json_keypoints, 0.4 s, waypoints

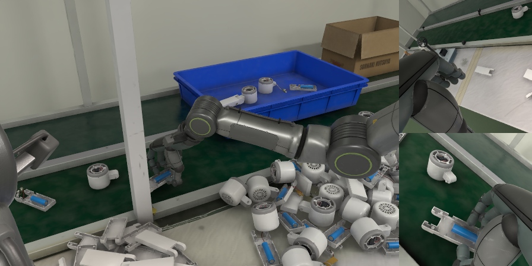R 799 -355 25, 6 14 -99, 89 -45 -1, 20, tips 20 29 128, 20 82 129, 7 53 79, -11 50 70, -26 49 64. L 729 267 302, 0 0 -100, -100 0 0, 114, tips 18 13 147, 25 -124 148, 5 -125 149, -15 -125 145, -33 -123 122. Camera 424 384 630, 30 -82 -49, -94 -33 -2
{"right": {"points": [792.1, -371.5, 143.3, 781.0, -346.1, 24.9, 816.8, -364.4, 24.4], "thumb": [19.8, 29.5, 127.7], "index": [20.0, 82.5, 129.2], "middle": [7.4, 52.5, 79.0], "ring": [-11.5, 49.7, 70.4], "little": [-25.7, 48.8, 63.6]}, "left": {"points": [729.5, 266.5, 422.3, 662.1, 266.5, 302.5, 796.3, 266.5, 302.2], "thumb": [17.9, 12.6, 147.0], "index": [25.1, -124.1, 148.4], "middle": [4.7, -124.5, 149.1], "ring": [-14.9, -125.3, 144.7], "little": [-33.4, -123.0, 122.4]}}

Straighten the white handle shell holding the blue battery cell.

{"right": {"points": [786.8, -397.9, 144.4, 772.4, -366.8, 28.8, 797.3, -370.5, 27.4], "thumb": [20.9, 33.5, 126.7], "index": [21.0, 77.4, 128.2], "middle": [7.4, 53.5, 76.0], "ring": [-12.5, 50.7, 67.4], "little": [-25.7, 48.8, 61.6]}, "left": {"points": [729.1, 265.8, 422.6, 661.9, 266.0, 302.7, 796.1, 265.9, 302.5]}}
